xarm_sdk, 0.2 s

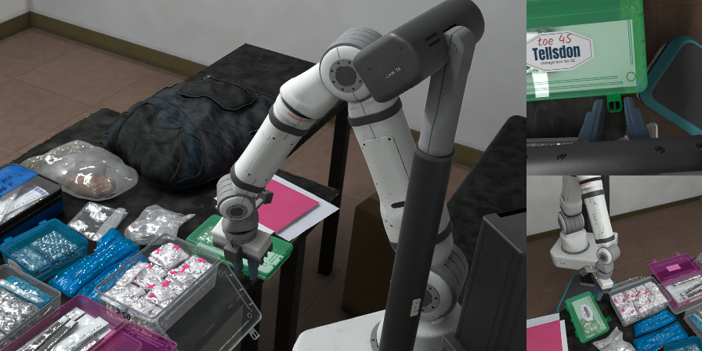R 374 207 791, 17 -21 -96, -79 -61 0, 24. Camera -838 752 1866, 76 -36 -54, -39 -92 6
arm.set_servo_cartesian([374.1, 207.0, 790.6, -179.7, -15.4, -52.4])
arm.set_gripper_position(187)

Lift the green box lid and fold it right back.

arm.set_servo_cartesian([373.6, 206.9, 790.3, -179.8, -15.4, -52.8])
arm.set_gripper_position(164)
